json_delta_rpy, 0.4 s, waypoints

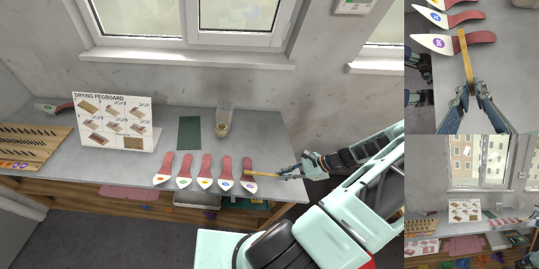R 401 -191 45, 12 55 -83, 99 -2 13, 13. Base. Head 6 49. Camera -3 143 758, 66 7 -75, 10 -99 0

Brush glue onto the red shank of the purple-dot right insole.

{"arm": {"position": {"x": 63.5, "y": -2.0, "z": 4.0}, "rotation": {"roll": 0.2, "pitch": 13.3, "yaw": 0.2}, "grip": 0.07}, "base": {"forward": 0.0, "left": 0.2, "turn_left": 0.0}, "head": {"pan": -0.2, "tilt": -0.1}}
